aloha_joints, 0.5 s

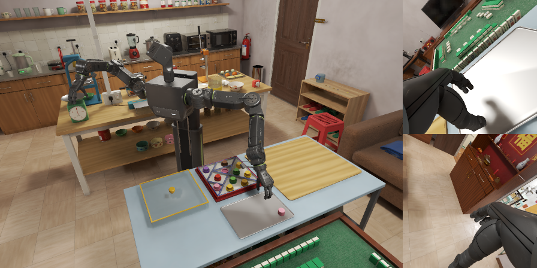R joints 52 117 -29 117 110 -69 13, 359 -439 400, 0 0 -100, 100 0 0, 81, tips 13 -10 103, 18 89 104, 3 90 105, -11 90 102, -24 88 86. L joints 69 101 -103 88 55 -33 67, 336 678 61, 0 -1 -100, -61 -79 1, 52, tips 13 -7 105, 20 -71 105, 6 -72 105, -8 -34 55, -18 -33 50. Torso joints 731. Base. Camera 1255 842 934, -76 -40 -50, -45 89 -4
[1.207, 1.767, -1.799, 1.536, 0.967, -0.571, 1.171, 0.65, 0.013, -0.007, 0.105, 0.020, -0.071, 0.105, 0.006, -0.072, 0.105, -0.008, -0.034, 0.055, -0.018, -0.033, 0.050, 0.912, 2.046, -0.499, 2.049, 1.911, -1.200, 0.231, 1.00, 0.013, -0.010, 0.103, 0.018, 0.089, 0.104, 0.003, 0.090, 0.105, -0.011, 0.090, 0.102, -0.024, 0.088, 0.086, 0.731, 0.000, 0.000, 0.000]

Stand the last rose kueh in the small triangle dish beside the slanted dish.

[1.128, 1.413, -1.775, 0.806, 1.536, -0.503, 0.713, 0.65, 0.013, -0.006, 0.104, 0.020, -0.072, 0.105, 0.006, -0.072, 0.105, -0.008, -0.034, 0.055, -0.018, -0.033, 0.050, 0.912, 2.046, -0.500, 2.049, 1.911, -1.200, 0.230, 1.00, 0.013, -0.010, 0.103, 0.018, 0.089, 0.104, 0.003, 0.090, 0.105, -0.011, 0.090, 0.102, -0.024, 0.088, 0.086, 0.731, 0.000, 0.000, 0.000]
